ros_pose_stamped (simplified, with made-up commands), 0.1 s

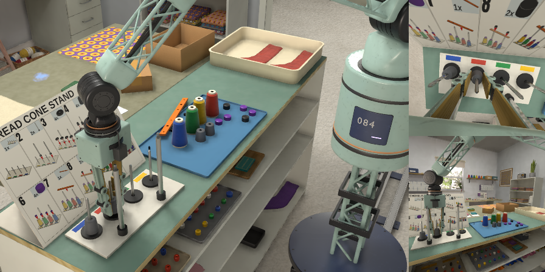R 833 -525 54, 0 0 -100, -100 4 0, 36. Base. Camera 1592 202 931, -73 -42 -54, -50 87 1
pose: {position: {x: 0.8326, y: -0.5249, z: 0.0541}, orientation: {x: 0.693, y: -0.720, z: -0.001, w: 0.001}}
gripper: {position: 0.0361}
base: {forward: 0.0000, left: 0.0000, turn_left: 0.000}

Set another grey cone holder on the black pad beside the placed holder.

pose: {position: {x: 0.8326, y: -0.5249, z: 0.0473}, orientation: {x: 0.693, y: -0.720, z: 0.001, w: 0.001}}
gripper: {position: 0.0307}
base: {forward: 0.0002, left: -0.0001, turn_left: 0.000}
